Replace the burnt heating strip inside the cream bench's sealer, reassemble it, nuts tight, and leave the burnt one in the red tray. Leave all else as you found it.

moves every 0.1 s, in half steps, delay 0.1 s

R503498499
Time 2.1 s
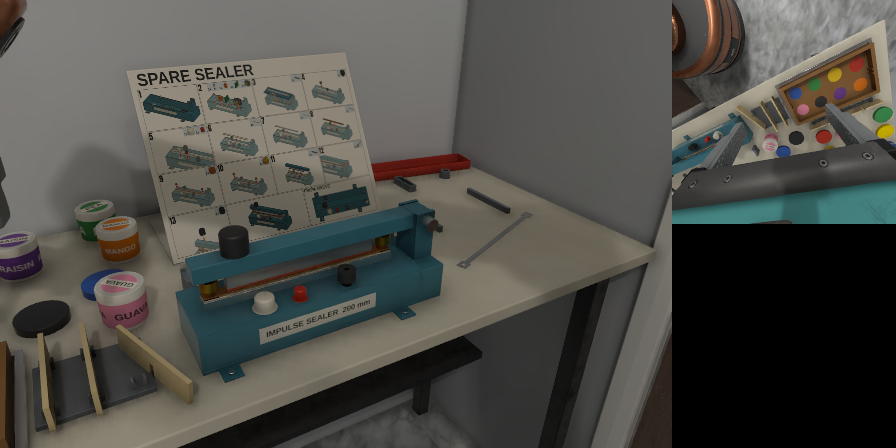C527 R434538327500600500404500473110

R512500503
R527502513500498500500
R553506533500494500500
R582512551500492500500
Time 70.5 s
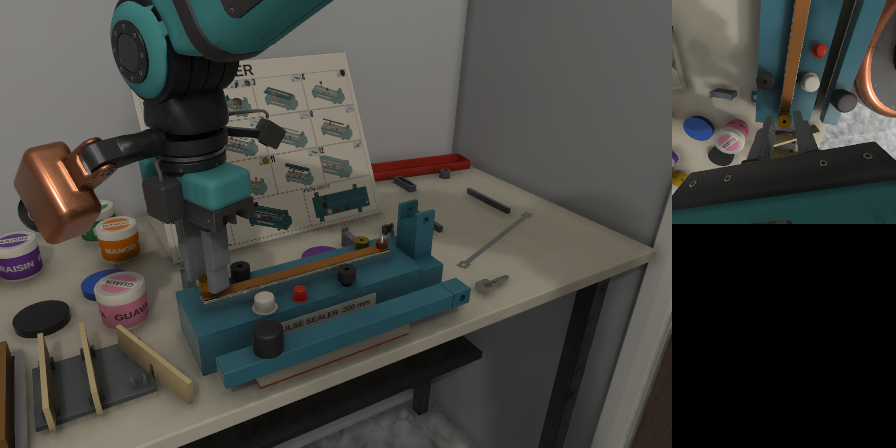C527 R472573368501600500570500429026

R501498498501642503500
R503498499500642500500
R503498499500640500500
R503498499500640500500
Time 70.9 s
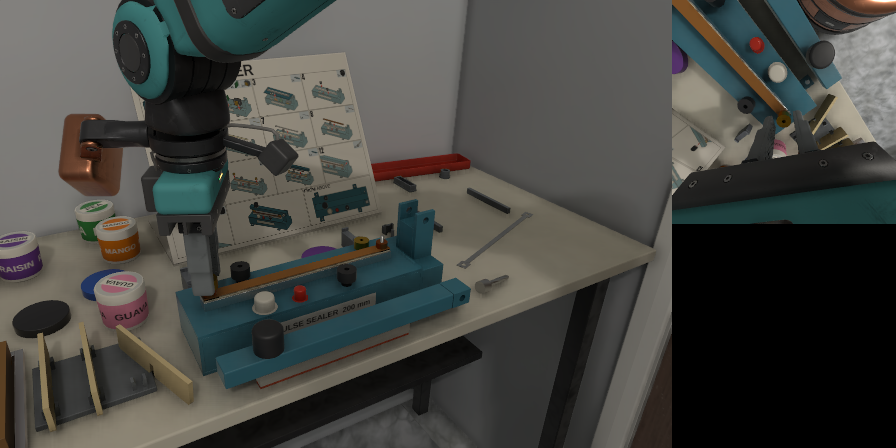C527 R472573368500600500494500400026

R501498498502640501500
R501498498502640501500
R501498498500640500500
R503498499500642500500
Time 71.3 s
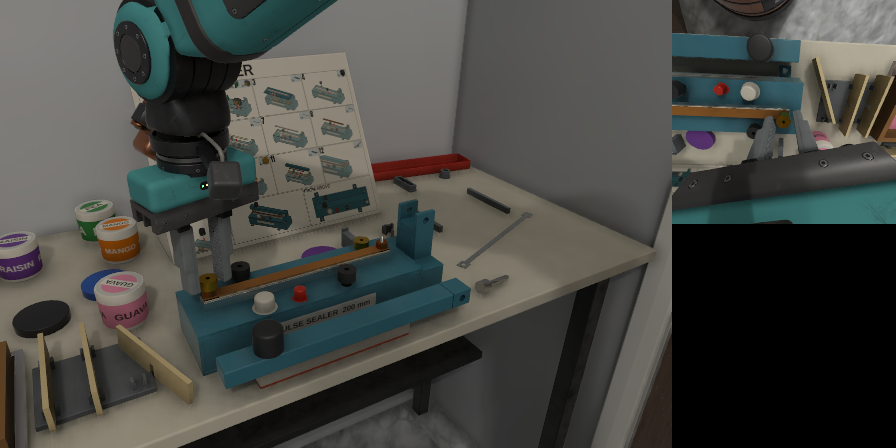C527 R472573368499600500422500437026

R503498499500642500500
R503498499500642500500
R501498498500640500500
R501498498500640500500
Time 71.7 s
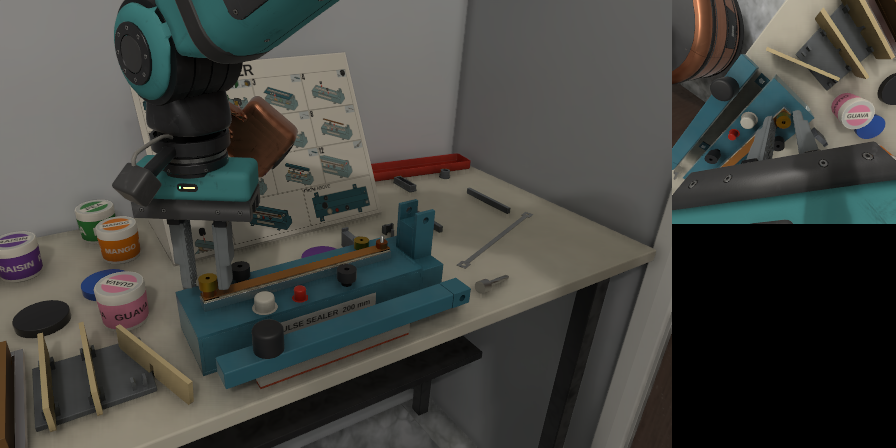C527 R472573368499600500401499516026

R503498499500640500500
R503498499498642499500
R503498499498642499500
R500498500498642499500
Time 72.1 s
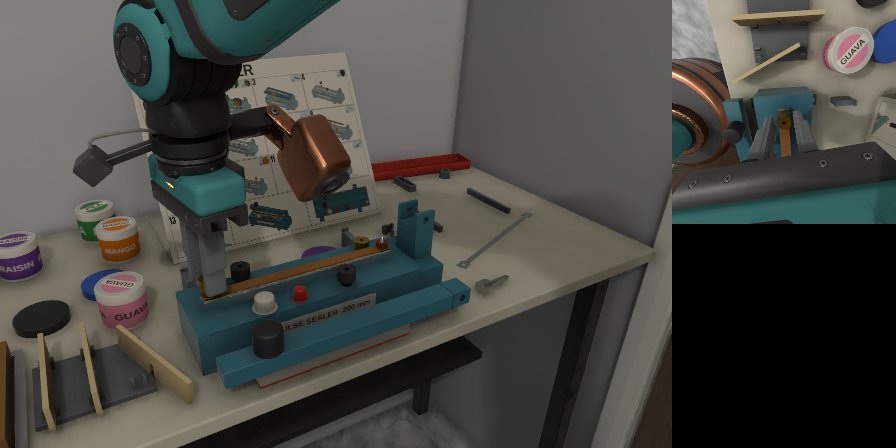C527 R472574367499600501445499584026

R501498498500636500500
R503498499500610500500
R503498499500576500474
R503498499500526500500
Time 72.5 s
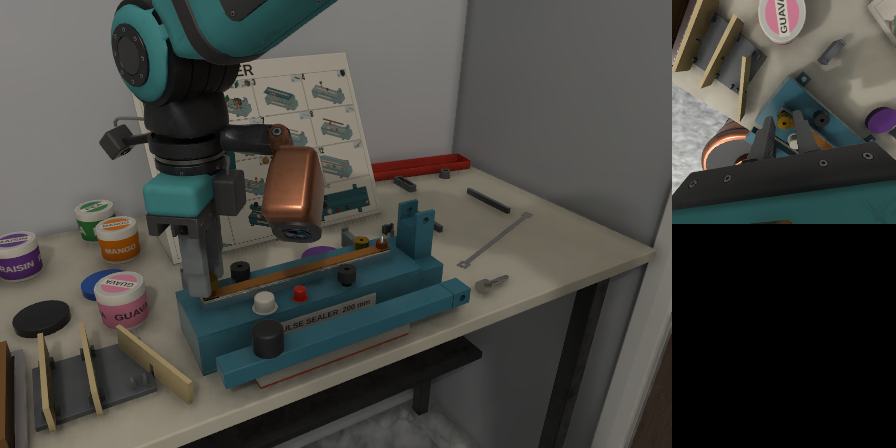C527 R472574367500600500522500598026

R501498498499482502500
R501498498499430502500
R501498498500392500500
R501496498500368500500
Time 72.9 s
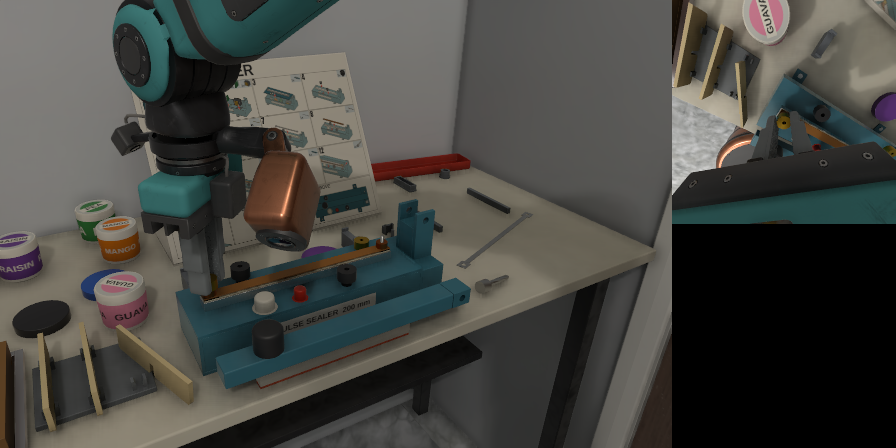C527 R472574368500600500522500597018

R501496498500360500500
R501496498500358500500
R501496498500358500500
R501496498500358500500
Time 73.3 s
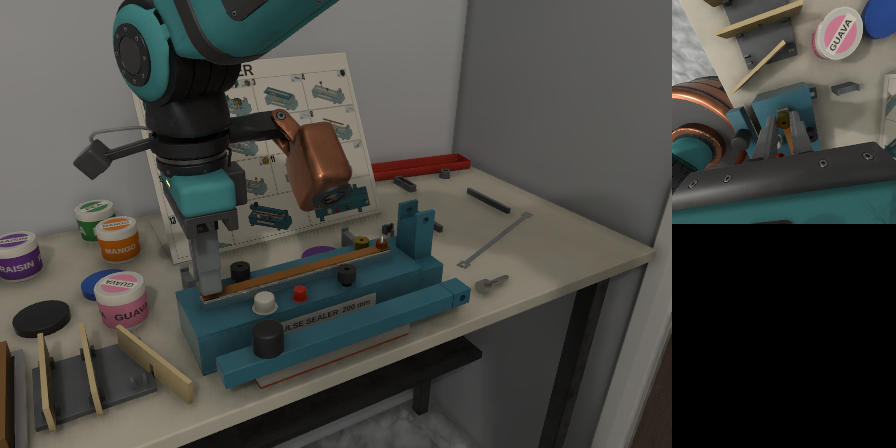C527 R472574367500600500446500584018

R500496500500360500500
R500496500500360500500
R500496500500360500500
R501496498499358502500
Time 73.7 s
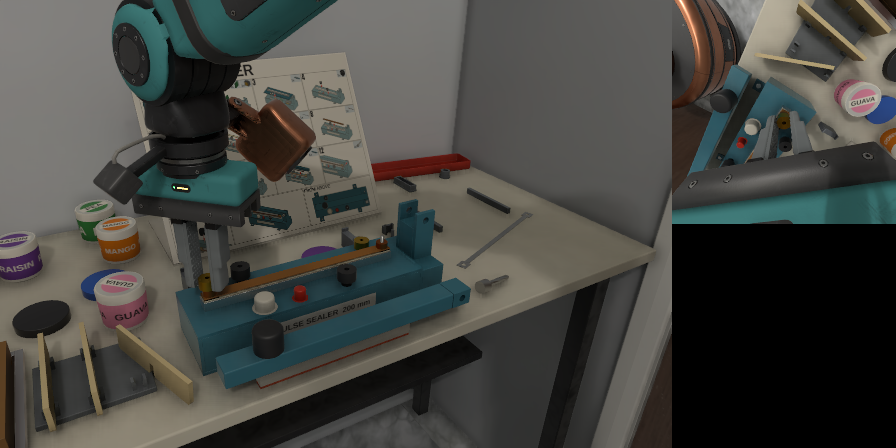C527 R472574367500600500401500516018

R501496498501358503500
R501494498501358503500
R500496500501360503500
R500496500500360500500
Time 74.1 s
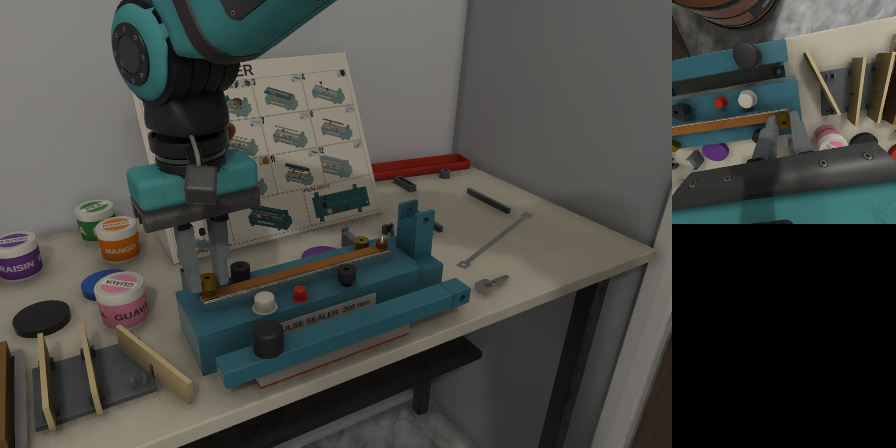C527 R472574367500600500422500437018

R500496500500360500500
R501496498500358500500
R501496498499358502500
R501496498497358501500
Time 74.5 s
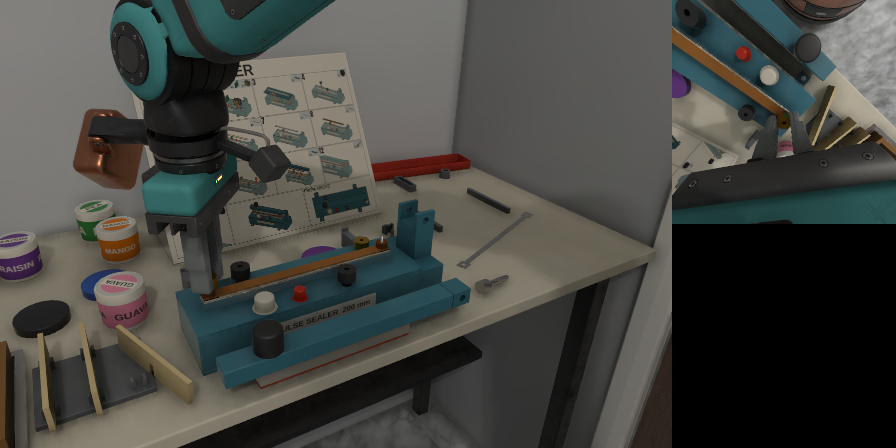C527 R472573368501600501494501400018

R501496498498360499500
R501496498498360499500
R501496498500360500500
R500496500499358502500
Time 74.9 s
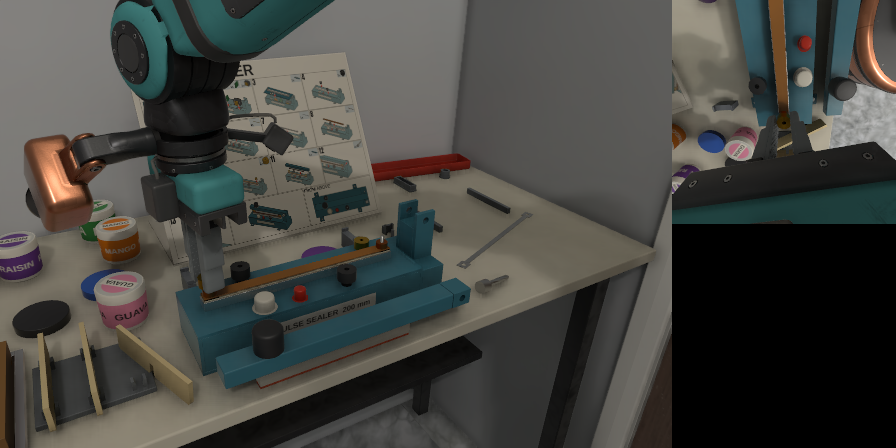C527 R472573367500600501570500429018

R500496500500358500500
R500496500498360499500
R501496498500364500500
R503496499500390500500
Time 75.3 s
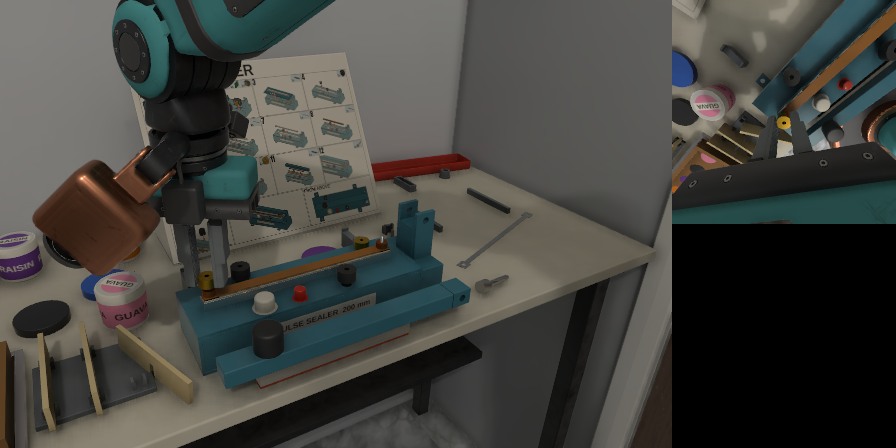C527 R472573368500600500600500504018

R503496499500420500500
R503496499501456498500
hold
hold
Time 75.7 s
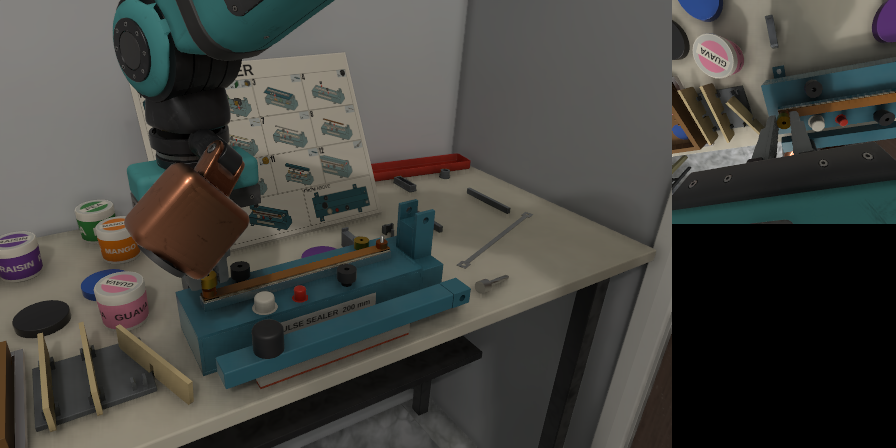C527 R472573368500600500583500556018

hold
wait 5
R503492499
R502488501499504502500
R500484504499522502500
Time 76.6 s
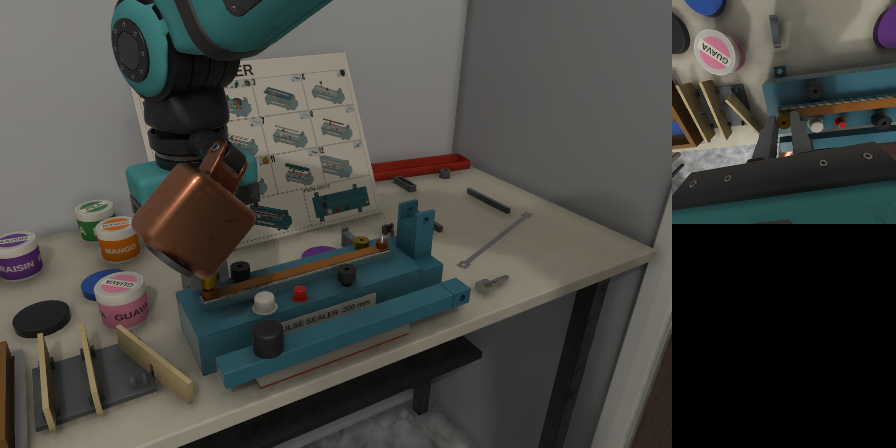C527 R472573368500600500582500558018

R498486508500548500500
R498490508500578500500
R499494506500600500500
R499496506499612502500
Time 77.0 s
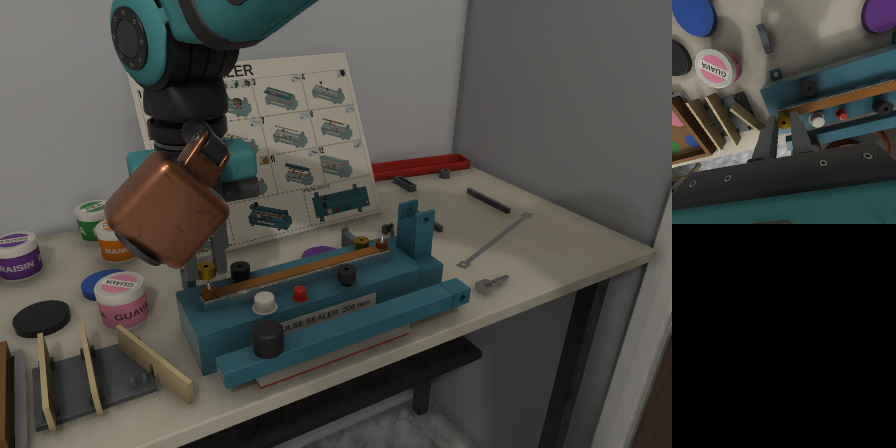C527 R472571369500600500593500537018

R499498506499618502500
R499500506500618500500
R499500506502618501500
R499500506502618501500
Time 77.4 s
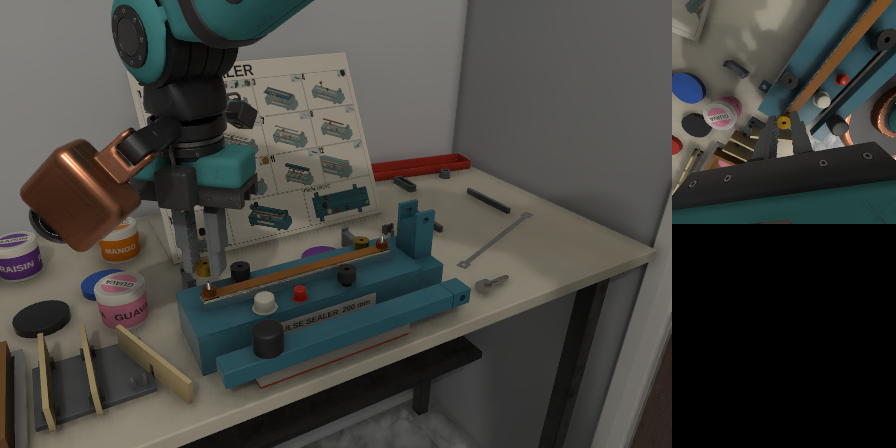C527 R471571370500600500596500471018

R498500508502620501500
R498500508499620502500
R496500507500620500500
R496500507502618501500
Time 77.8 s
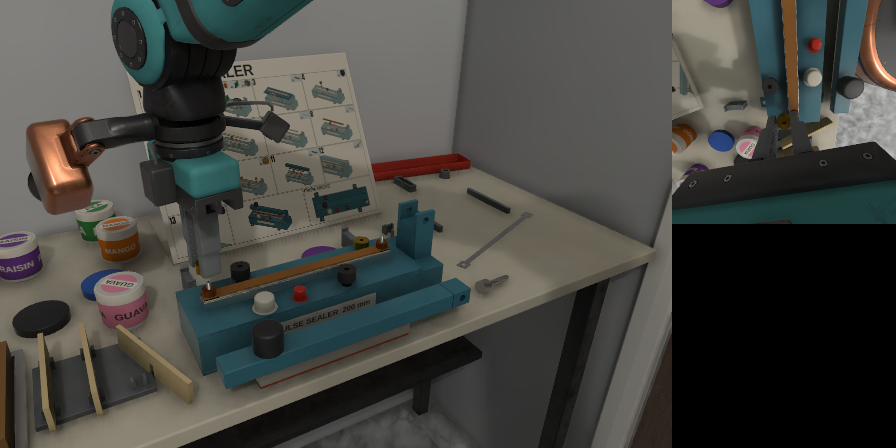C527 R471571371500600500554500416018

R498502508502618501500
R499502506502618501500
R499502506500620500500
R498500504500620500500
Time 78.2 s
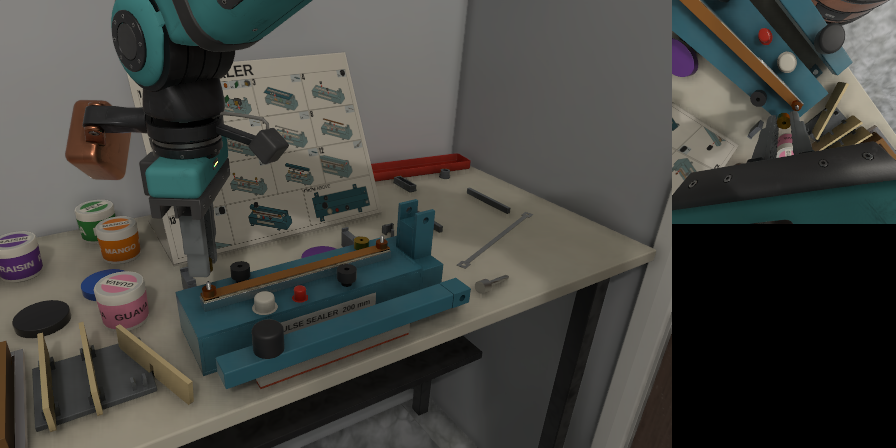C527 R470572373500600500486500401018

R499502506500616500500
R498506508502602501500
R497514510502584501500
R498528508500552500500
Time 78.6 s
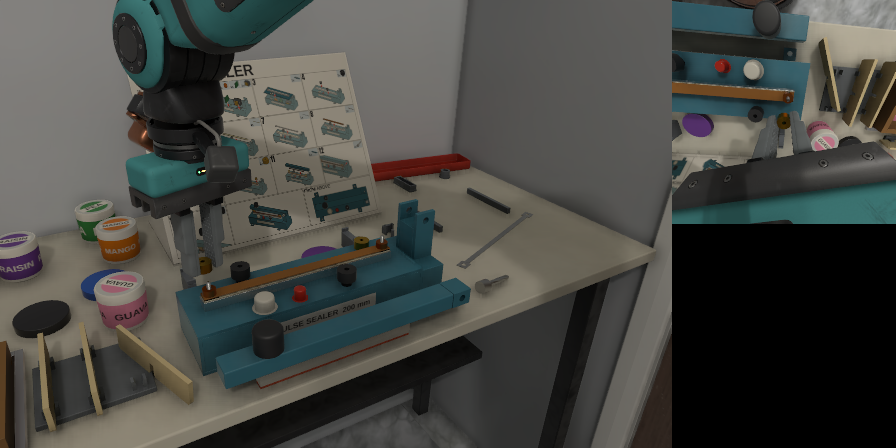C527 R470573374500600500427500432018

R501538503500526500500
R502534501
R501522498
hold
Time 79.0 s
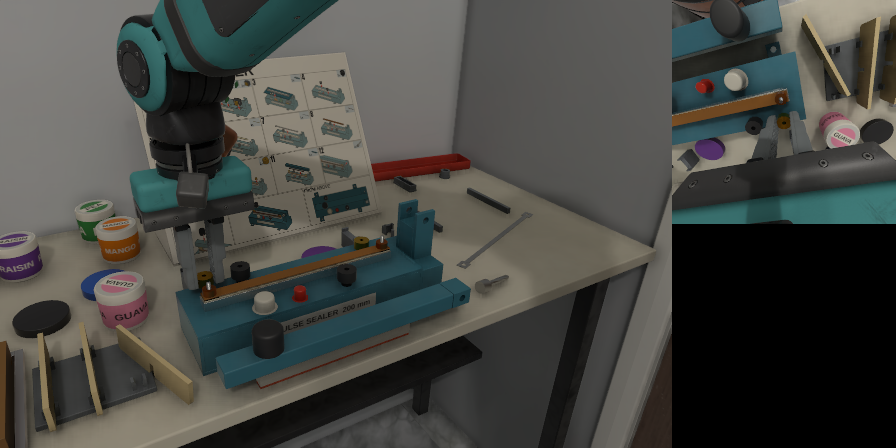C527 R469579375500600500413500451018

R503500499500500500510
R503498499500500500509
hold
hold
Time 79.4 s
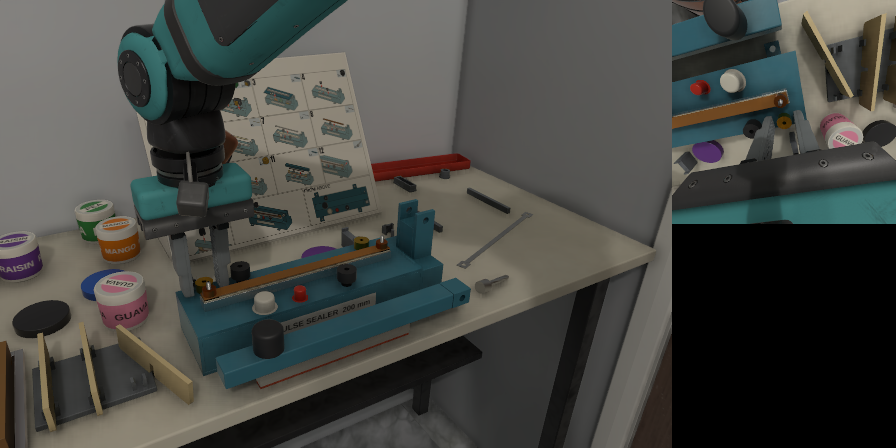C527 R469580375500600500413500451027

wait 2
R503490499
R503482499
R503466499
R502456496
R508454484
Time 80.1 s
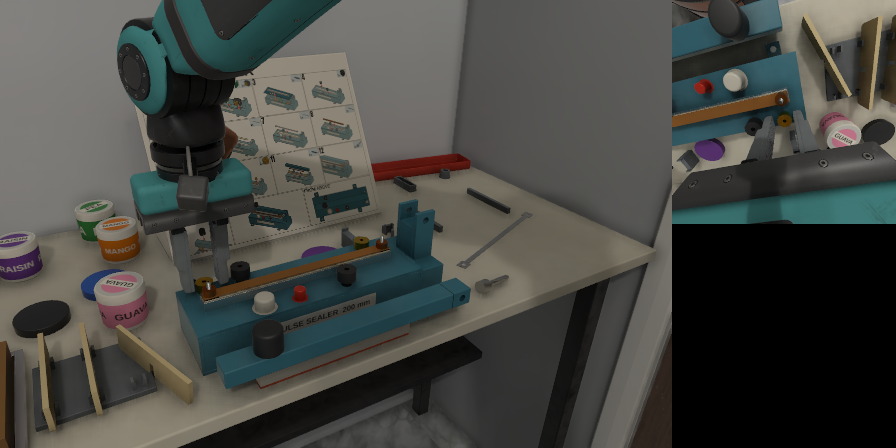C527 R469578375500600500413500451027

R514462467
R518480458
R518496458500500500494
R514516471
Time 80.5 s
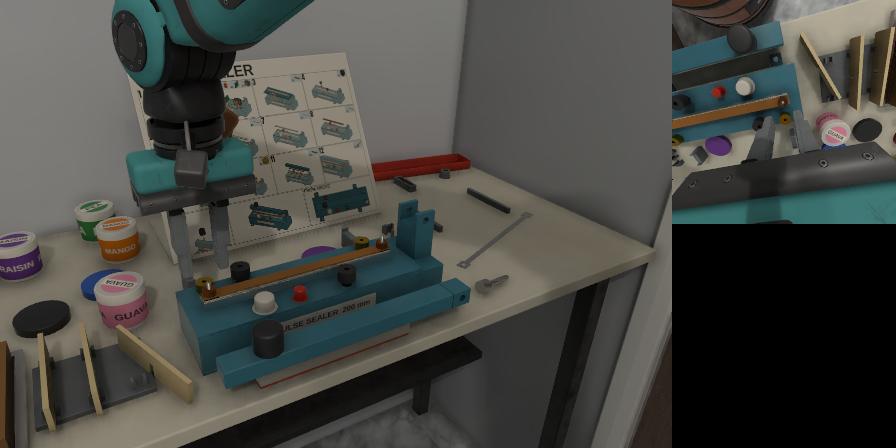C527 R471571371500600500413500451027

R508526484
R504524495
R503514499
R503506499
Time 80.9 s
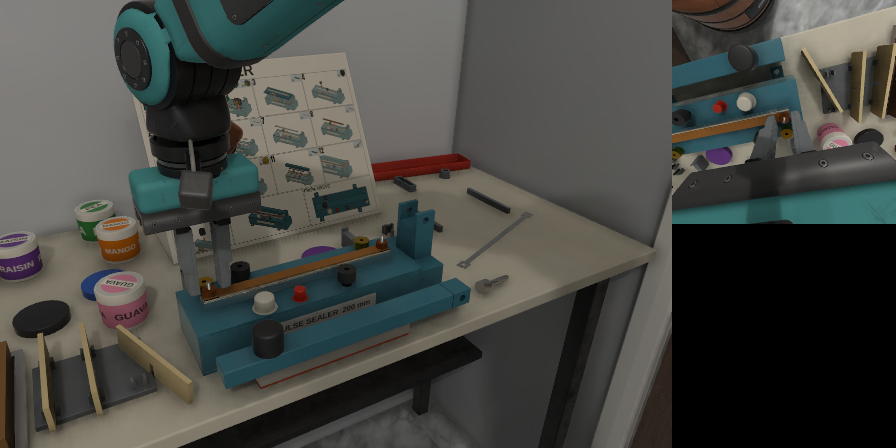C527 R472575368500600500413500451021

hold
hold
R501498498500500500479
hold
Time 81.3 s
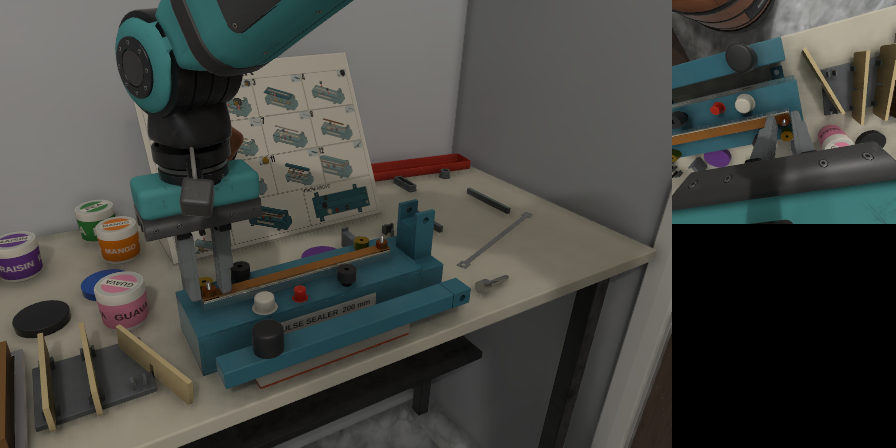C527 R472576368500600500413500451021

hold
hold
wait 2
R503478499
R505464503
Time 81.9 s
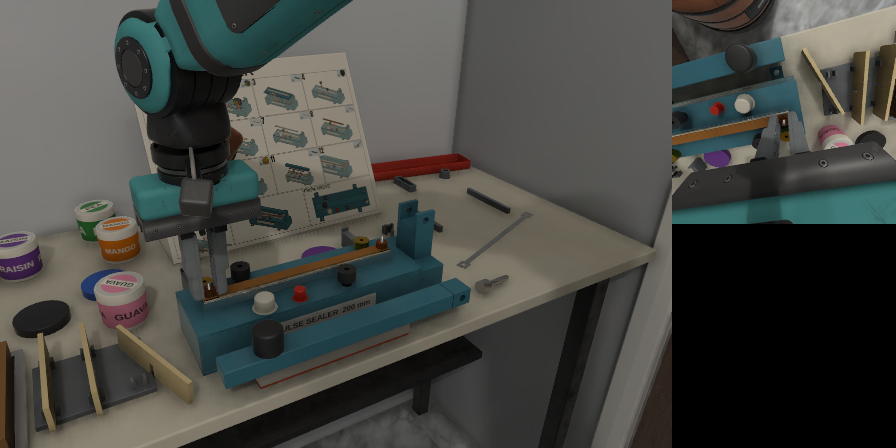C527 R472576368500600500413500451013

R517460515
R533472534
R556488563
R568504580
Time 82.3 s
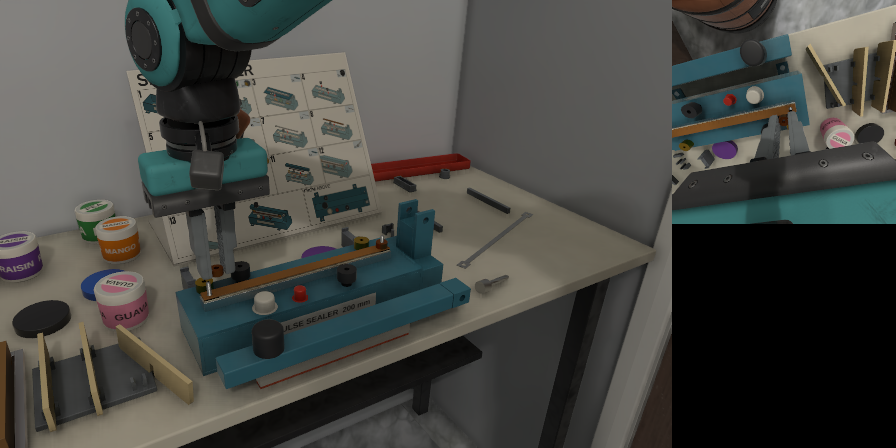C527 R475571371500600500413500451013

R570518581
R559526566
R538534541
R518540518
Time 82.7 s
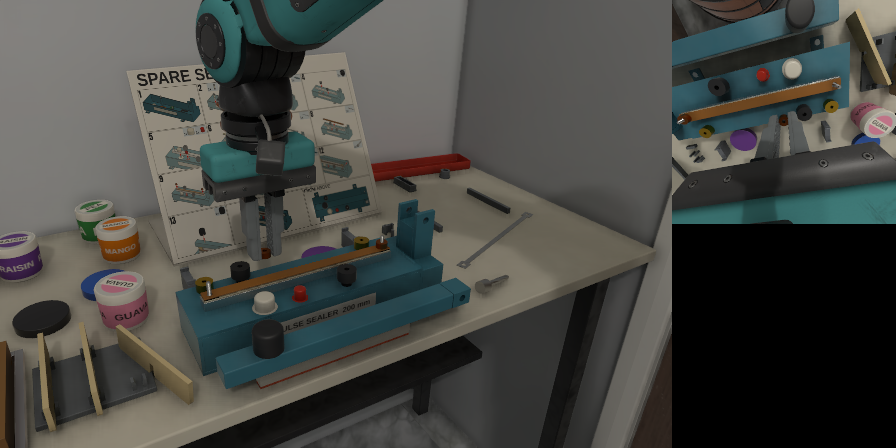C527 R486574384500600500413500451013

R506534505
R503522499
hold
R501500498500500500510
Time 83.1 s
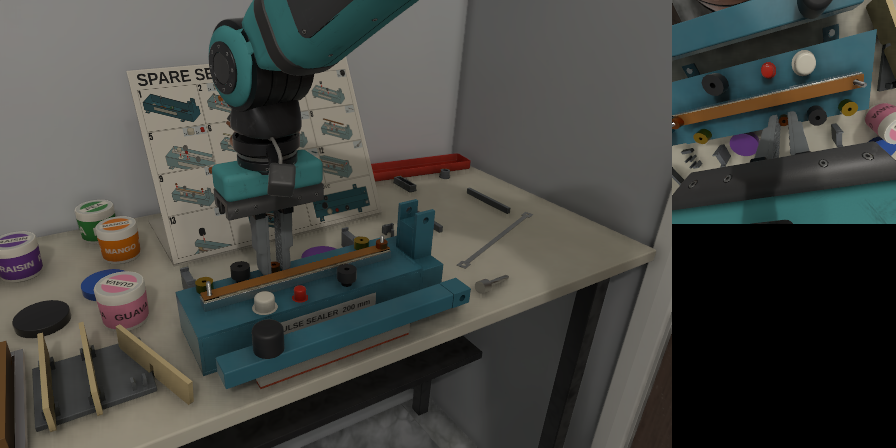C527 R487580385500600500413500451013

R501498498500500500508
hold
hold
hold
hold
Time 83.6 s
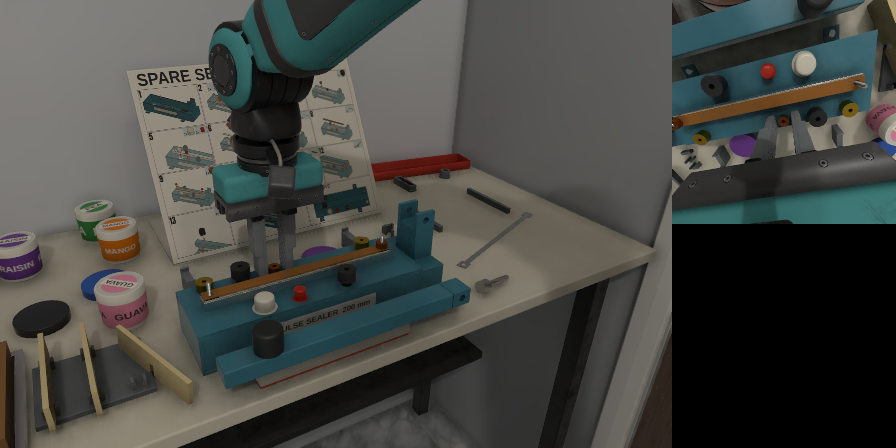C527 R487580385500600500413500451021

hold
R503486499
R503474499
R503456499
R504446500
R526450506
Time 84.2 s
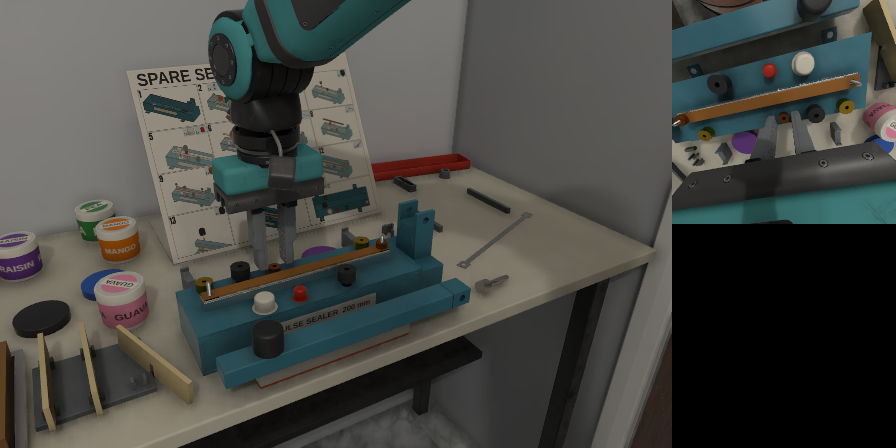C527 R487577385500600500413500451021

R556462514
R588480521
R608492526
R617500528
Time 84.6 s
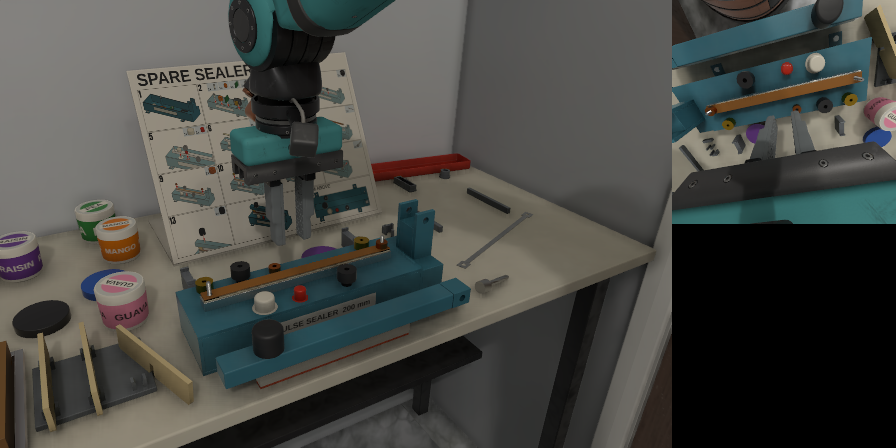C527 R494570387500600500413500451021

R617502530
R601508525
R577514520
R547526509
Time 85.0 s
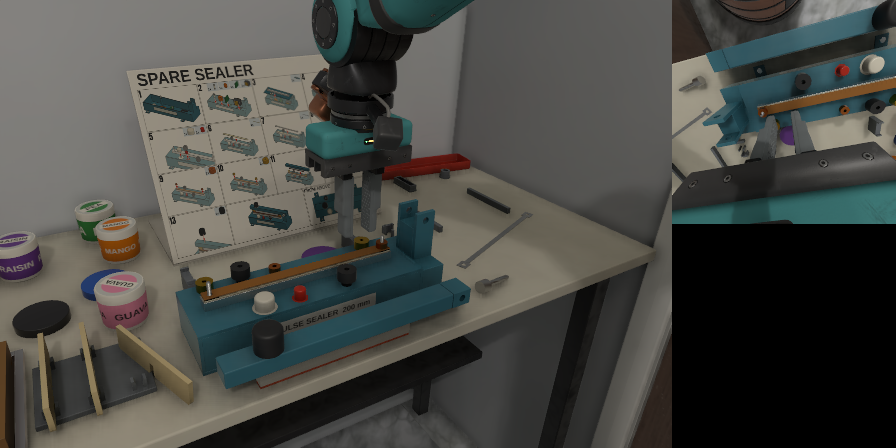C527 R513570392499600500413499451021

R522534504
R506530501
R503520499
R501508498
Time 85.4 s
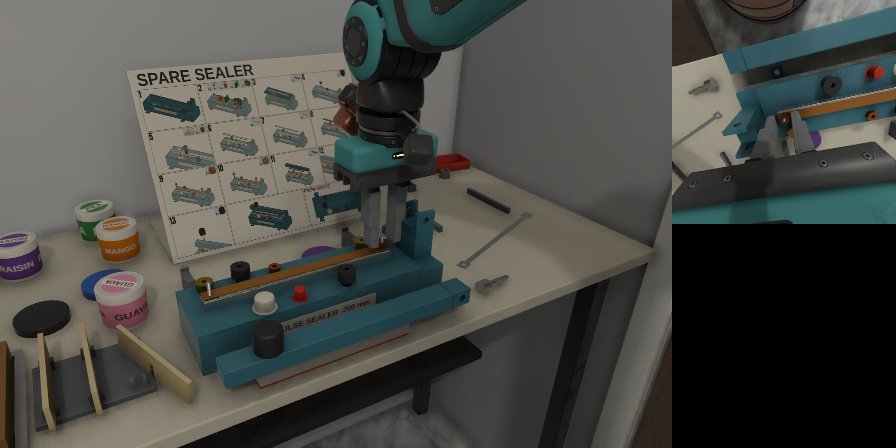C527 R519576394500600500413500451021

hold
hold
R501498498
R501494498500500500479
hold
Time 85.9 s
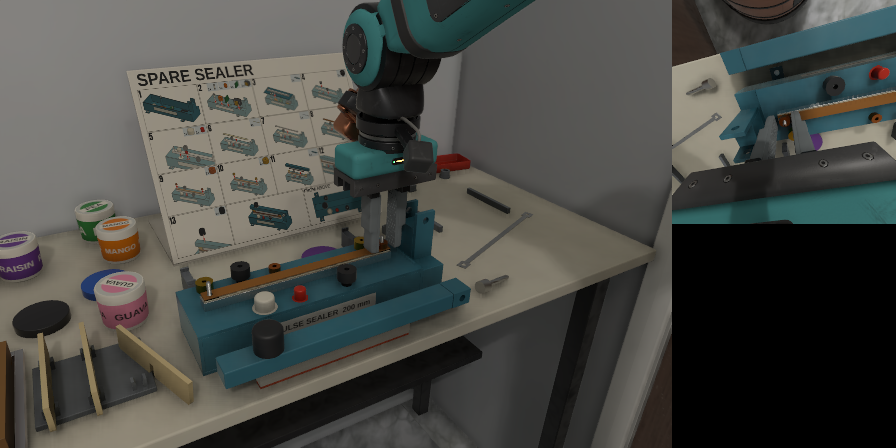C527 R519577394500600500413500451021

hold
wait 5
R498498499
hold
hold
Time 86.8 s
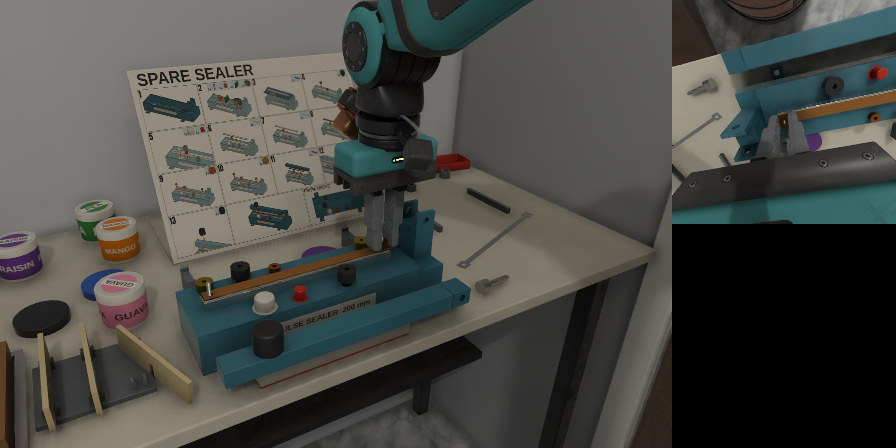C527 R519576394500600500413500451013

R501498498
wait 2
R501480498
R496464498
R475462501
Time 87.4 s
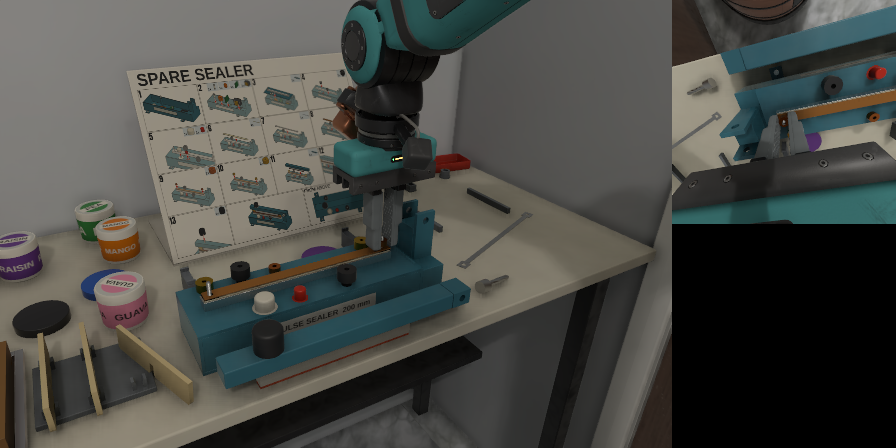C527 R519575394500600500413500451013

R451478505
R427502509
R424524510
R444538506
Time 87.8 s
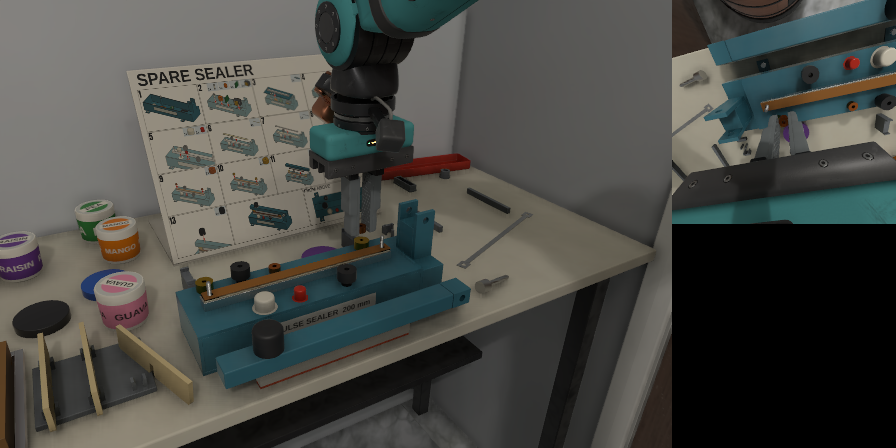C527 R511572395500600500413500451013

R472544502
R494536499
R501520498
R501506498
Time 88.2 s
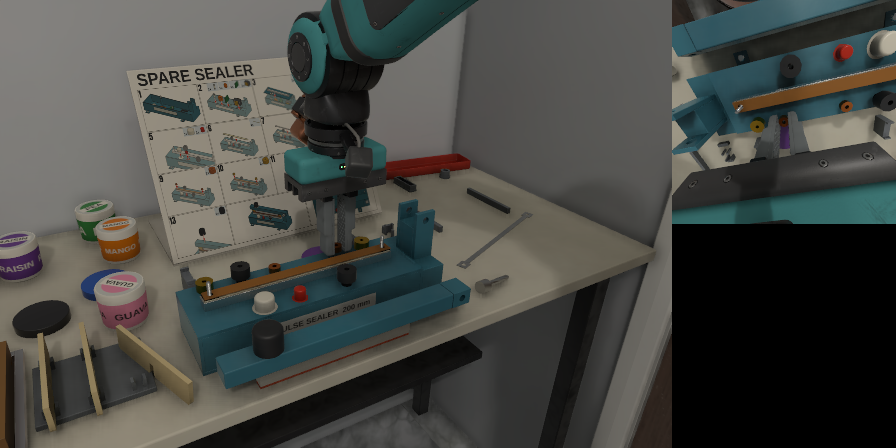C527 R505579395500600500413500451013

R501502498500500500510
R503500499500500500508
hold
hold
